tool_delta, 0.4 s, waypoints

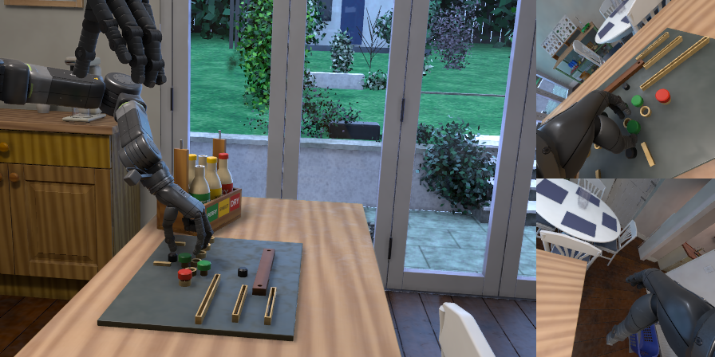R -170 34 661, 0 100 0, 85 0 -53, 96, tips 15 -12 123, 21 106 124, 4 106 125, -13 107 122, -28 104 102. L -165 435 1190, 0 100 0, -99 0 12, 38, tips 15 -20 125, 24 -73 126, 6 -73 125, -10 -41 66, -22 -39 59. Base. Camera 494, 1 23 97, 100 -4 0

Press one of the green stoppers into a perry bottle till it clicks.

R501500500500500500500t500500500 L500500516500500500483t500491500i500511500m501508501r500500499l500500500 B500500500
